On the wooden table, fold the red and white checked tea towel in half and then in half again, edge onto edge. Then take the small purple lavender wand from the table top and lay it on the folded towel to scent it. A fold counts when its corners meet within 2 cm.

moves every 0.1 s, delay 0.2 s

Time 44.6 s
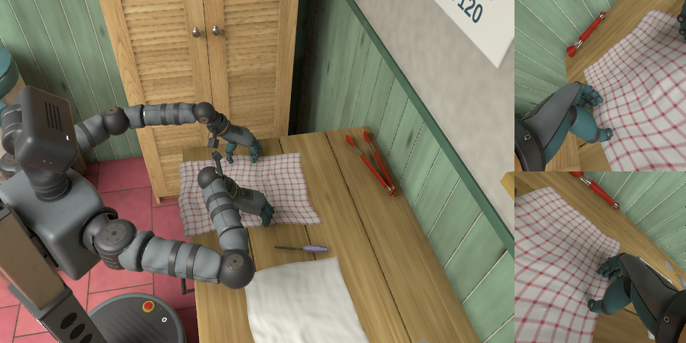C548 R494754432500600500599500510055t515510624i521579625m504581625r488579622l473581609e485708364 L487754488500600500401500489055t514490624i521420625m504420625r488421622l472420609e396709483

Rt500505500i500495500m500496500r500495500l500495500 Lt501495500i500505500m500504500r500505500l500505500
Rt501505500i500495500m500496500r500495500 Lt501495500m500504500r500505500l500505500
Rt501506500i500495500m500496501r500494500l500496500 Lt501494500i500505500m500504500r500505500l500505500
Ri500495500m500496501r500494500l500495500 Li500505500m500504500r500505500l500505500
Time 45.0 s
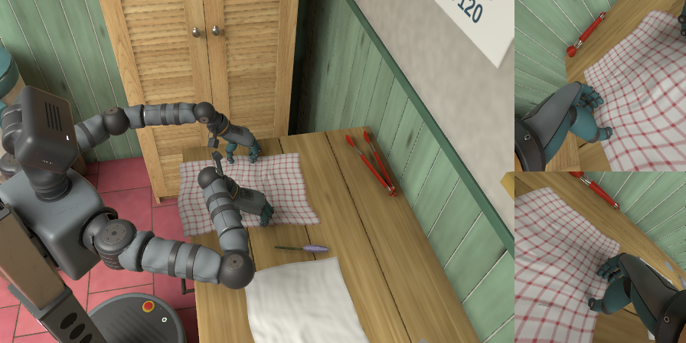C548 R494754432500600500599500510048t514513624i521575625m504576625r488573622l472575609e485708364 L487754488501600500401501489049t514488624i521424625m504425625r488427622l472427609e396709483

Rt500506500i500495500m500496500r500494500l500495500 Lt501494500m500504500r500505500l500505500
Rt500505500i500495500m500495500r500494500l500495500 Lt500494500i500505500m500504500r500505500l500505500
Rt500506500i500495500m500495500r500494500l500495500 Lt500494500i500505500m500504500r500505500l500505500
Rt500506500i500495500m500496500r500494500l500495500 Lt500494500i500505500m500504500r500505500l500505500
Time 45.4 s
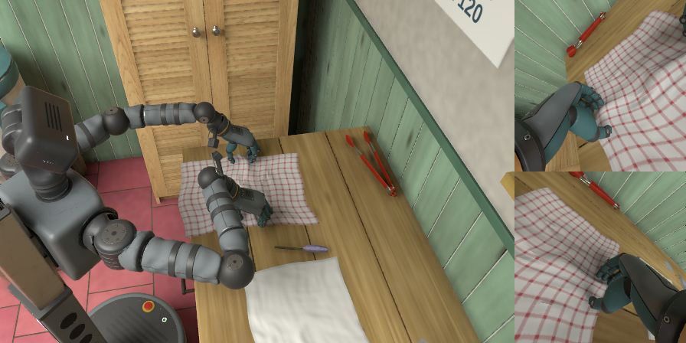C548 R494754432500600500599500510040t515516624i521571625m504572625r488565622l472569609e485708364 L487754488501600500401501489041t515484624i521428625m504429625r488434622l472433609e396709483

Rt500506500i500495500m500495500r500494500l500495500 Lt501494500i500505500m500504500r500505500l500505500
Rt500507500i500495500m500496500r500494500l500495500 Lt501493500i500505500m500504501r500505500l500505500
Rt500507500i500494500m500496500r500494499l500494500 Lt501493500i500506500m500504501r500506500l500505500
Rt500508500i500494500m500495500r500494499l500494500 Lt500493500i500506500m500505500r500506500l501505500
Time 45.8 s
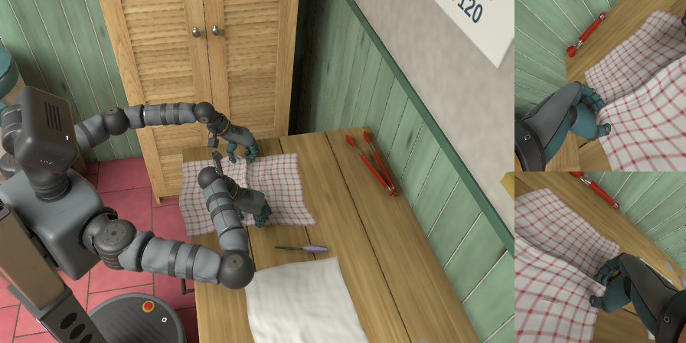C548 R494754432500600500599500510032t515519625i521565626m504566625r487558622l472563609e485708364 L487754488501600500401501489033t515480625i521431626m504434625r488440622l472439609e396709483

Rt501508500i500494500r500494500l500494500 Lt500492500i500506500m500506500r500506500l501505500
Rt501506500i500494500m500495500r500495500l501494500 Lt500492500i500506500m500505500r500506500l500505500
Rt501503499i500494500m500495500r500495500l501494500 Lt500498500i500507500m500505500r500506500l500505500
Ri500493499m500495500r500496500l500494500 Li500507500m500506500r500506500l500505500
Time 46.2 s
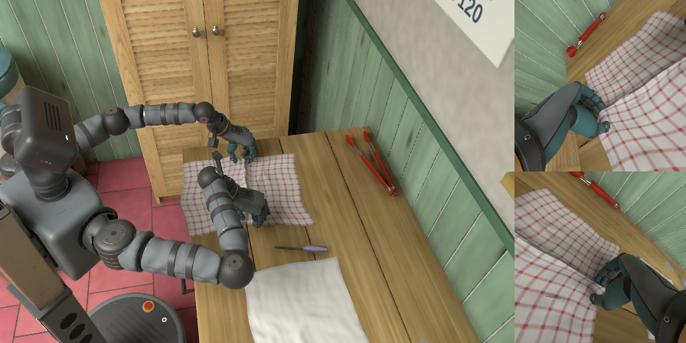C548 R494754432500600500599500510023t515522625i521559626m504561625r487551622l472555609e485708364 L487754487500600500401500489021t514475625i521438626m504441626r487448622l472446609e396709483

Ri500493499m500495500 Li500507499l500504500
Ri500494500m500495500 Li500502499m500506499
Ri500494499m500495500 Lm500506499
Ri500494499m500495500 Lt501498499
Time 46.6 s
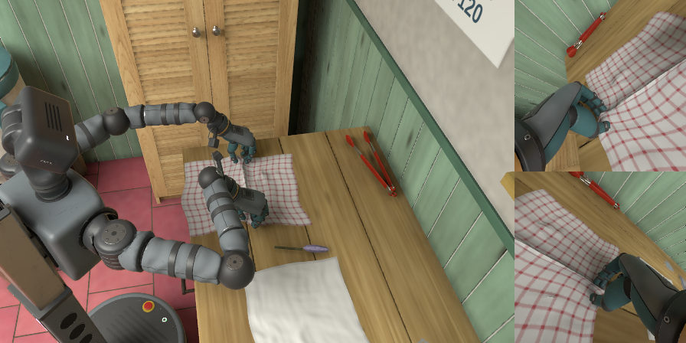C548 R494754432500600500600500510017t515522625i521552626m504555625r487547622l472549610e485708364 L487754487500600500401500490016t514476625i521444625m504447625r487453622l472451609e396709482

Rm500495500 Lm500504500
Rt500507500i500499500m499500500 Lt501489498i500502499m500500499r500498500l500498500
Rt501517498i499496499m500498499 Lt501481496i500506498m500502499
Rt502525495i499492497m500495498 Lt502474493i500509497m500503498
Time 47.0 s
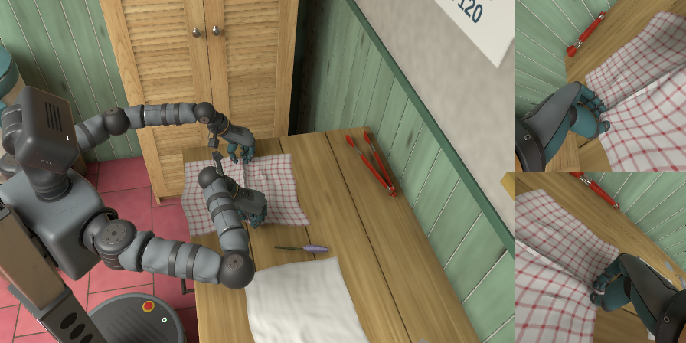C548 R494754432500600500599500510011t515522625i521546624m504551625r487546622l472549609e485708364 L487754487500600500401500490013t515475624i521444625m504451625r488453622l472451609e396709483

Rt502527492i499489495m501493497 Li499509497m500504498
Rt502525492i499489495m501493497 Lt501479493l500501500
Rm500494497 Li499510496m500505498r500501500
Ri495490496 Lt501479493i500511496
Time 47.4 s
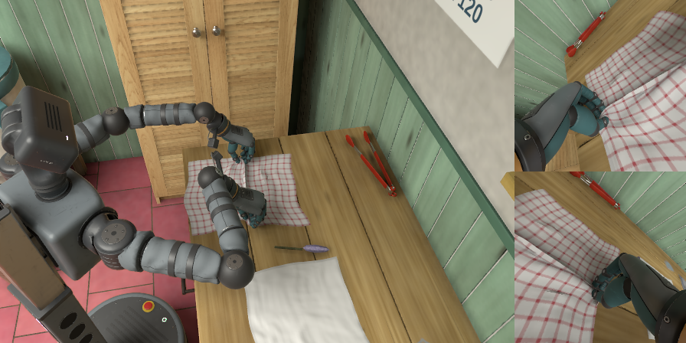C548 R494754432500600500599500510001t515531624i524546624m505549624r487547622l472549609e485708364 L487754487500600500401500489005t516467624i520445625m504451624r487452622l472449609e396709483

Rt503523493m500494498 Lm501506498
Ri498489495 Ll501501500
hold
Rt504523492
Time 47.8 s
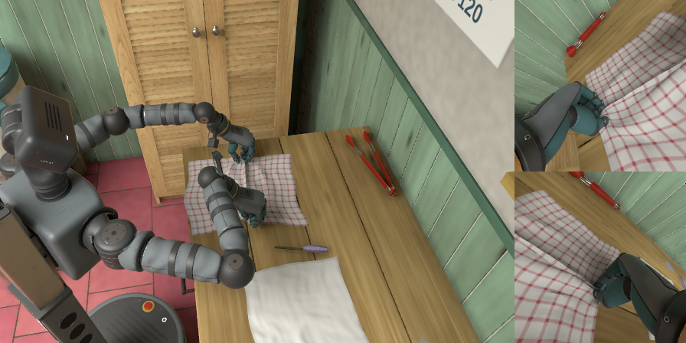C548 R494754433500600500599500510001t513532624i517547624m504548625r487547622l472549609e485708364 L487754487500600500401500489005t516467624i521445625m504451625r487453622l472451609e396709483

R498504498
R498500498 L497500501
R498494498 L497494500
R498486498 L498486501t501479492m500507497
R497478499m501494497 L497478500i499509497
R497476499 L497475499
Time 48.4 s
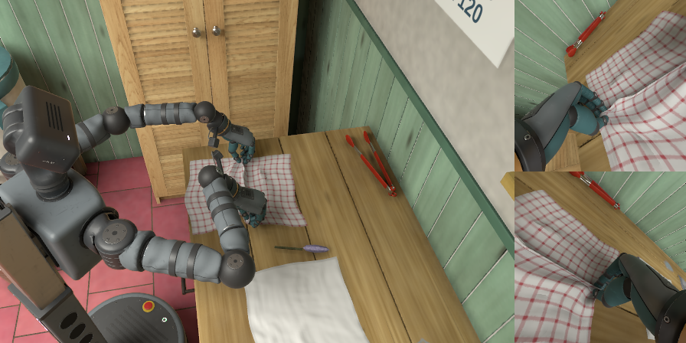C548 R494753432499600500600501510000t513532624i518546624m504548625r487547622l472549609e485708364 L487753488500600500401500489000t517463623i521447624m505451625r487453622l473451609e396707483

R498478500 L497478500t501483494i499510497
R499486500 L498486499500501500500t501482493i499510496m501507497
L498495499
R499499499 Lt501481493i499511496m501508497
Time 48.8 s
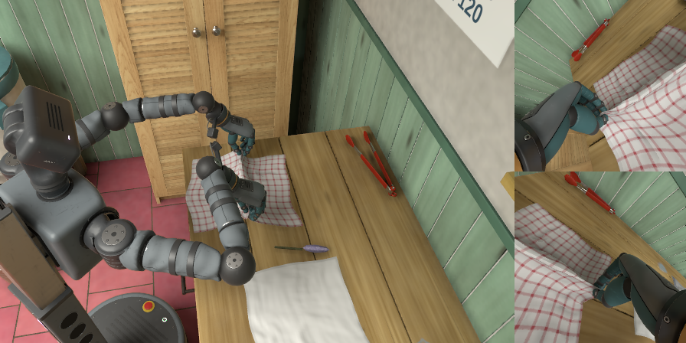C548 R494743432500600500599500510000t513532624i518546624m505548625r487547622l472549609e486705365 L487743488500600500401500490000t517463623i521448625m504451625r487453622l473451609e396703482

hold
hold
Lt500480492
L497500500t500479492
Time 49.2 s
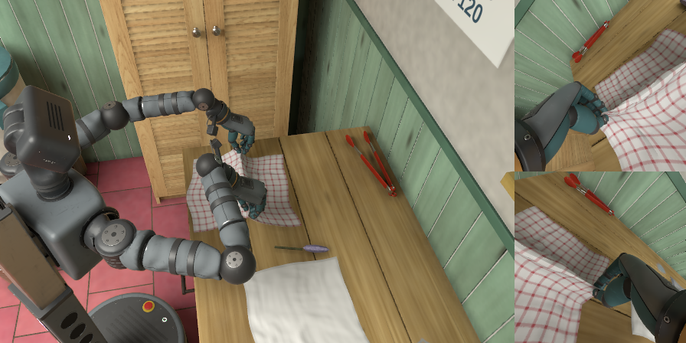C548 R494742432500600500599500510000t513532624i518546624m505548625r487547622l472549609e486705365 L487743488500600500400500490000t517464624i522448625m505452626r487453622l473451609e397703482

L496500500
hold
Li498511495
L497499499
hold
